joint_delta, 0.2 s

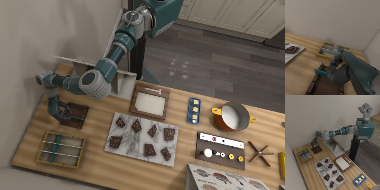R joints 93 61 113 91 -53 -98 -95, 120 -668 79, 43 21 -88, 58 -81 9, 13, tips 15 32 124, 24 60 125, 6 61 125, -10 40 66, -21 39 60. Torso joints 754. Base. Camera 491 -525 935, -23 28 -93, 64 76 7

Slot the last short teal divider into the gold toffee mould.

R495510529486497520497499t500500500m500499500r500500500l500500500 B500500500
